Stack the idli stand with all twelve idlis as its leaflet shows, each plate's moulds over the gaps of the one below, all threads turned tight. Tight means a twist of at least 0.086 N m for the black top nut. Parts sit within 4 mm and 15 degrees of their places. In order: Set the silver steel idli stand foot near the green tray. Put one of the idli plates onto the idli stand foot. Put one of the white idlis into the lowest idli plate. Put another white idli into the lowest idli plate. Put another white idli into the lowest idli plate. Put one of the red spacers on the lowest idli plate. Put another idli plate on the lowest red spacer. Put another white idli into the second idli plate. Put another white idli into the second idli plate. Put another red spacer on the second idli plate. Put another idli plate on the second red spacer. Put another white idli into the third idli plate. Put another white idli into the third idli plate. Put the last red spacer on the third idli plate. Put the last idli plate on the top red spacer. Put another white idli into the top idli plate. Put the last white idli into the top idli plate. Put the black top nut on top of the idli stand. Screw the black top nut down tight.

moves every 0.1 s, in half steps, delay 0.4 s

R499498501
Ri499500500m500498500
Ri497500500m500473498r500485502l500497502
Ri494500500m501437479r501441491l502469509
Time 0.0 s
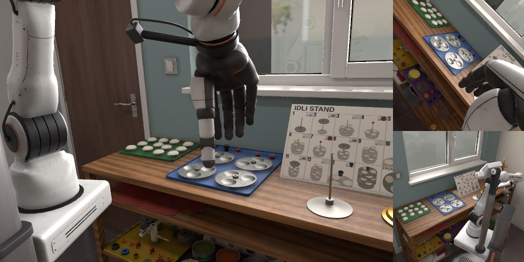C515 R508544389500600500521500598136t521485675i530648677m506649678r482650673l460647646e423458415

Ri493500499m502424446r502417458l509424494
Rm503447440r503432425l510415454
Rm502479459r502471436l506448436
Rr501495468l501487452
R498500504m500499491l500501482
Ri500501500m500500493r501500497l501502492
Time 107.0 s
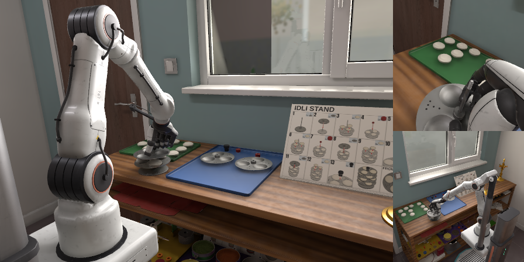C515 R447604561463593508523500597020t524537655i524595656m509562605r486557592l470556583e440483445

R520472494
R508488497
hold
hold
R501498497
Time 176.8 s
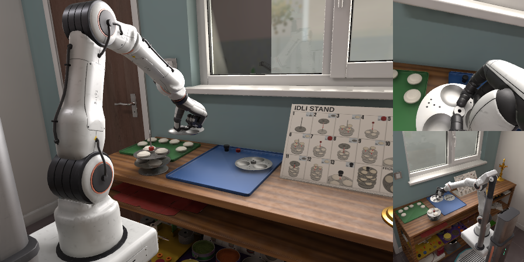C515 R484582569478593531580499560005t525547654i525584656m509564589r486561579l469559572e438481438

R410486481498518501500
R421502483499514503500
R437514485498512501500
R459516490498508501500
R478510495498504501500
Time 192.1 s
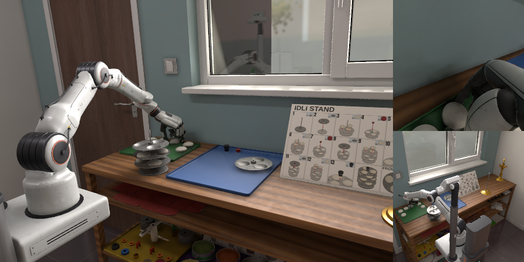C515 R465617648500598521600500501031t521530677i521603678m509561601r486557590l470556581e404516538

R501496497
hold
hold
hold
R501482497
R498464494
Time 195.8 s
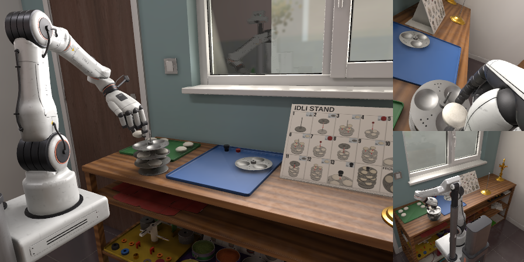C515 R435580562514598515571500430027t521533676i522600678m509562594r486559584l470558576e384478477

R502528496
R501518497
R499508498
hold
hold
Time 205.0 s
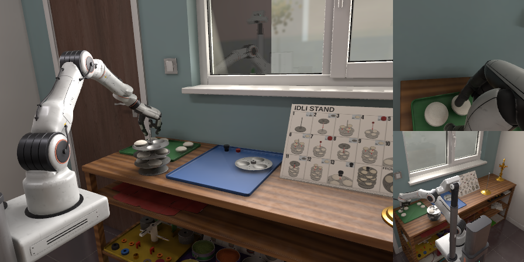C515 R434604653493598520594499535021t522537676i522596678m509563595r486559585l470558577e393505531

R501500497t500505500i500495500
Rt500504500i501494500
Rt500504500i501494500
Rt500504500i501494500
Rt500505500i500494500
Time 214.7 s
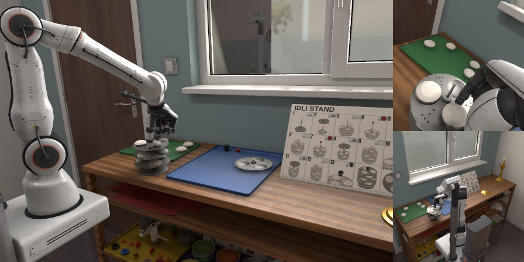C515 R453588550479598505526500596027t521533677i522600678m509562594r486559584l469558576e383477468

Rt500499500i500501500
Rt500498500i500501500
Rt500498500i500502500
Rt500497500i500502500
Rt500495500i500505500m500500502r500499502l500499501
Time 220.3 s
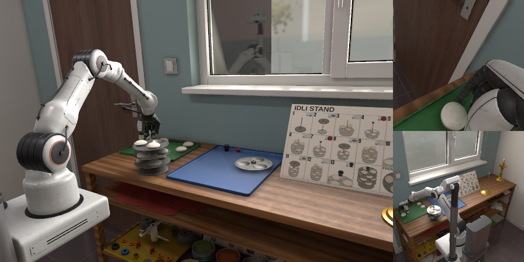C515 R422617647479598501504500600043t521522677i521611678m509562605r486557594l469555585e406505528

Rt501506500i500494500
Rt500506500
Rt500505500i500494500
Rt500504500i500494500
Rt500504500i500494500
Rt500502499i500497499
Rt500505499i500495499m500500496r500500496l501501497
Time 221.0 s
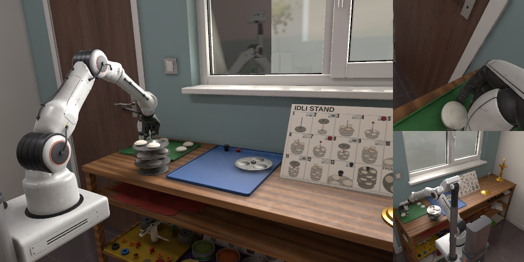C515 R422617647480598501504500600036t522527677i522606678m509562605r486557594l469555585e406505528

Rm500499495l501501496
Rt501506499i501495499r500500496
Rm500500495r500500496l501501496
Rm500500496r500500496
Rm500500496r499501496l500501497
Rm500501497l500501498
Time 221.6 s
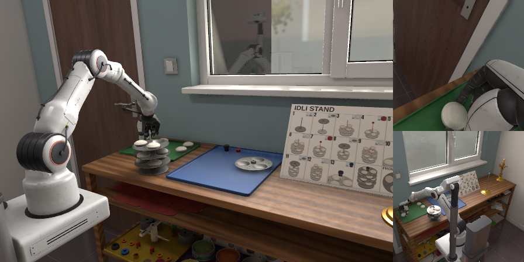C515 R422617647480598501504500600031t521529676i521602678m509562602r486557591l470556582e406505528

hold
Rt500504500r500501498l500500499
R499496498
hold
hold
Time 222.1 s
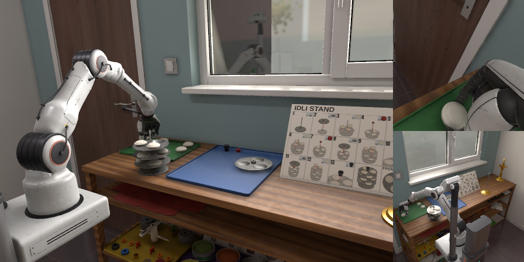C515 R422617647480598501504500600030t522531676i522602678m509562596r486558585l470558577e406505528

hold
R501482497
R502464492
R512446471500496500500
R522438446500492500500
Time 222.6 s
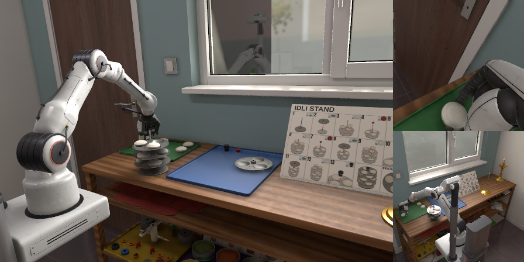C515 R422617647480598501504500600029t522531676i522601678m509562595r486559584l469558576e406505528

R531434430500488500500
R535438421498484501500
R536446418498482501500
R536450415498482501500
R537454413497484502500
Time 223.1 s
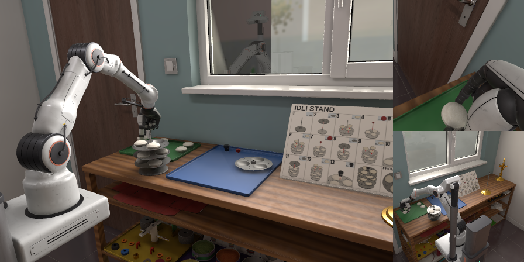C515 R425606639480598501500499600029t522531676i522601678m509562595r486559584l469558576e405499521

R539458412497484502500
R539462409497482502500
R539466409497482502500
R539470409496484500500
R540474406496484500500
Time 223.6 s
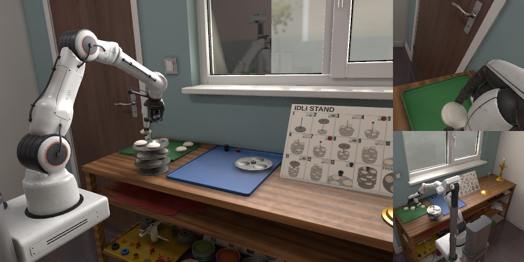C515 R433593620480598499487499599029t521532676i522601678m509562595r486559584l469558576e406490507

R540478406497482502500
R540480406497482502500
R538482407496484500500
R535484414496486500500
R529488434497488502500
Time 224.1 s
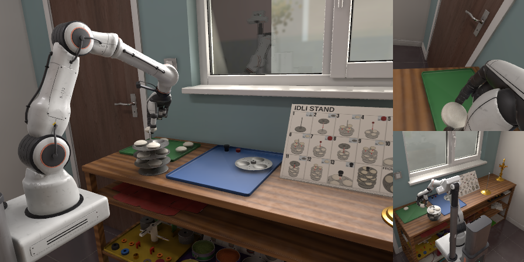C515 R445584593481598496471499596029t521532676i522601678m509562595r486559584l469558576e406485495

R520494457497490502500t501504500i499496500
R509498477
R502498492496498500500
Rt501506499i501494499
hold
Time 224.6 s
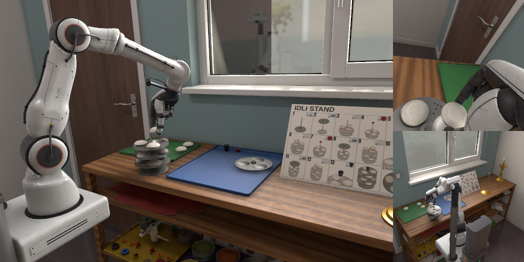C515 R454580572481598493459498591029t521532676i522600678m509562595r486559584l469558576e407483487

hold
hold
R499500498
hold
hold
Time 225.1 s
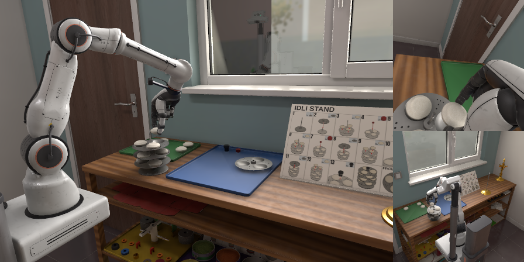C515 R455580570481598491458500591027t522533677i521600678m509562595r486559584l469558576e408484487

hold
R499508498t499505499
R499518498
R497528499
R497532499
R499528498
R499520498
hold
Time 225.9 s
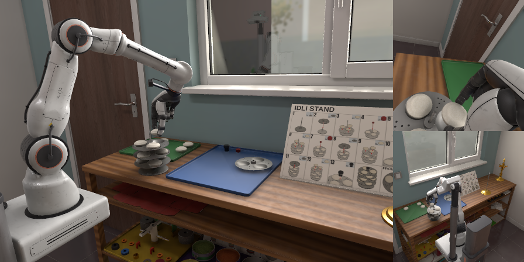C515 R455582570481598491458500591027t521533677i521600678m509562595r486559584l469558576e409484488

hold
hold
hold
Rt500503499i500496499
Rt500501500i500499500
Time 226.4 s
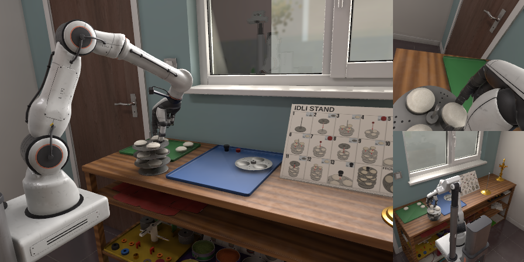C515 R454589570481598491458500591026t521533676i521600678m509562595r486559584l469558576e411485490

Rt500499500i500501500
R499500498t500499500i500502500
Rt500498500i500502500
Rt500498500i500502500
Rt500495500i500505500m500500502r500500502l500500501
Rt500491500i500509500m500499506r500499505l500499502
Rm500499508r500499506l500500504
Rm500500507r500499507l500501504
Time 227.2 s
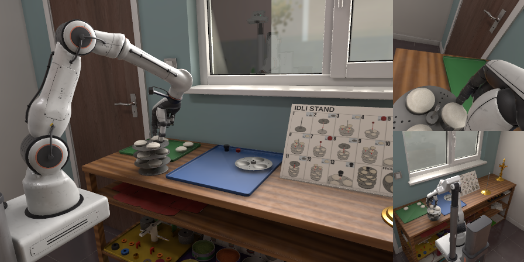C515 R454589570481598491458500591029t521531676i521601678m509562595r486559584l469558576e411485489

Rr500499504l500500504
Rm500500502r500500503
R499496498m500500502
R499482498r500500501l501499501
R503468498500502500500
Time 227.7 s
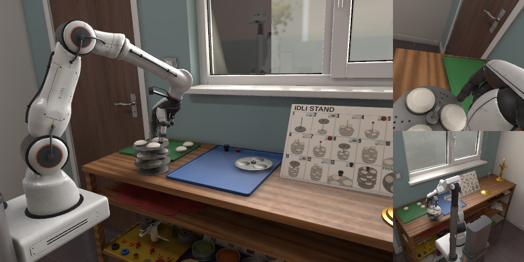C515 R454589570481598491458500591043t521522676i521611678m509561603r486557590l469557580e411485489

R521458503500510500500l501499501
R541456512500520500500l501499501
R553462516500526500500l501499501
R553472516500530500500
R540482510502524499500
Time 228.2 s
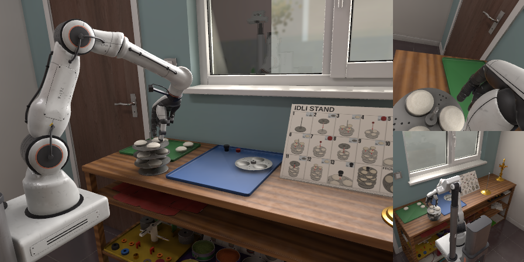C515 R455585570481598491458500591043t521522676i521611678m509562606r486557593l469556583e410484489

R525488506502516499500
R513494501
hold
hold
hold
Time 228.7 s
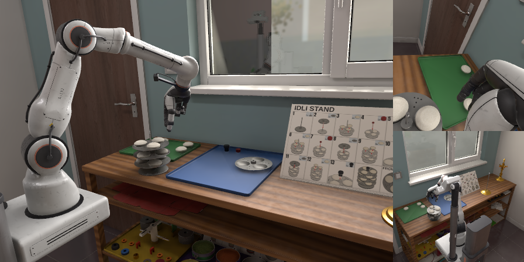C515 R467577574479598495479500598043t521522676i521611678m509562606r486557594l470555584e411485488

hold
Rt500496501i500506501
Rt500485502i500518502
Rt500474501i500527500
Rt501472498i501525498
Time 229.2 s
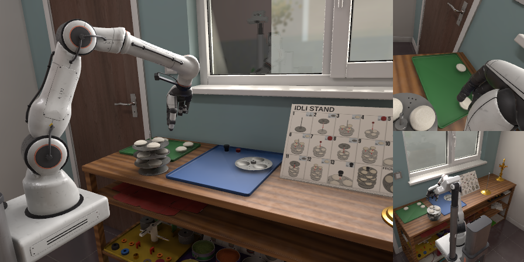C515 R469576575479598496482500598043t521522676i521611678m509562606r486557594l470555584e412485488

Rt501479497i501518497
hold
Rt500495499i500504499
hold
Rt500502501i500496501
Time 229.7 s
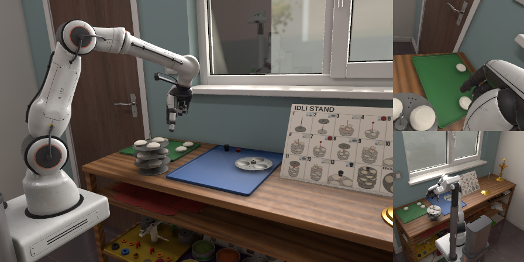C515 R469576575479598496482500598089t522492677i522642678m509562606r486557594l470555584e411485488

R506500501500504500500t500508502i500490502
R511502502500508500500t500512501i500486501
R517504504500510500500t499513500i499487500
R520504506501512502500t499511500i499489500
R530506510501516502500t500511500i500488500
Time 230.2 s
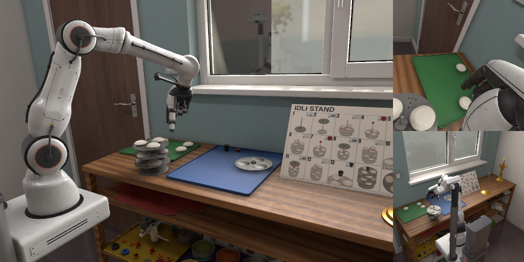C515 R469576575479598496483500599096t522486676i522645677m509562606r486557594l470555584e411485488

R535510511501520502500t500513500i500488500
R538512511501522502500t500511500i500489500
R538512511501522502500t500510500i500488492
R540512510500522500500t500509498i500488486
R541512512500522500500t500509493i502488480
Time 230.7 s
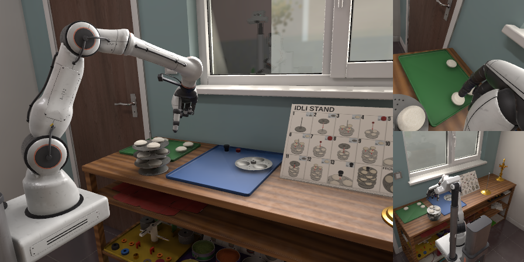C515 R474578577478597498493500600069t521504677i521625678m509562606r486557594l470555584e414486489

R539512513503522501500t500510485i502490486
R538516511503522501500t501507486i502491494
R538514511503524501500t500504490i500497499
R538516511500524500500t501507492i500497500
R536516512500522500500t500505498
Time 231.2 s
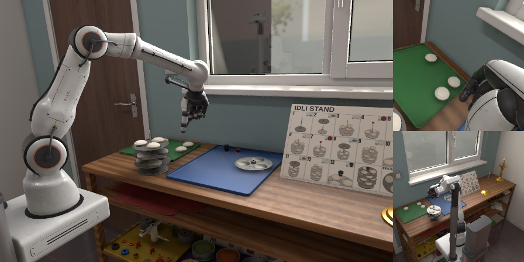C515 R486582581475597503515501599037t522523672i523601660m509562606r486557594l470555584e419489491

R536516512503522501500t500504501i501494498m500500498r500500498l500501499
R538516511503522501500t501499498i500499500m499500500r500500501l500500501
R538516511502522499500t502502496i500501500r500500501l500500501
R536518512502524499500m500500501
R534518512503524501500t501504499
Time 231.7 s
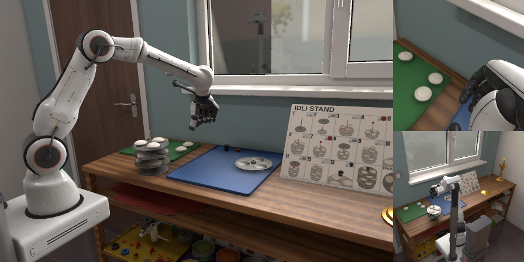C515 R497587585474596509536501593023t522533658i524595657m509562606r486557594l470555584e423492493

R535518511503522501500t500506499i500495499m500500499r500500498l500500499
R535520511502522499500t500510497i501490496m500500495r500500496l501500496
R535520511502522499500t500501500i500501500m500500501r499500500l501500500
R534520512502522499500m500500502r500500502
R536520512503522501500l500500502
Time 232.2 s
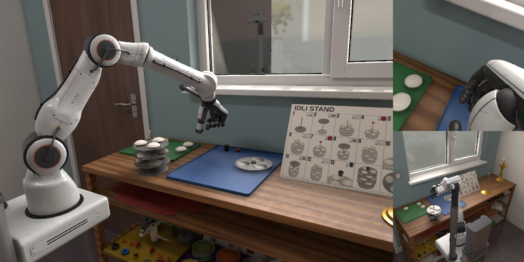C515 R507592589474595516555501584020t524537654i524594656m509562605r486557594l470555585e427495496

R534520512503522501500
R534520512502524499500
R532520513502524499500
R532522513502522499500
R534524512502522499500
